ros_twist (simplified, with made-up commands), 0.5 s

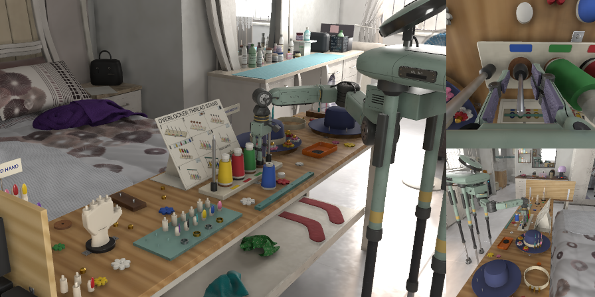R 711 132 73, 0 0 -100, -31 95 0, 42. Base. Camera -827 1458 786, 76 -56 -32, -59 -81 0

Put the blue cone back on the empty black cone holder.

twist: {linear: {x: -0.157, y: 0.044, z: 0.088}, angular: {x: 0.00, y: 0.00, z: 0.00}}
gripper: {position: 0.042}
cmd_vel: {linear: {x: 0.000, y: 0.000}, angular: {z: 0.000}}
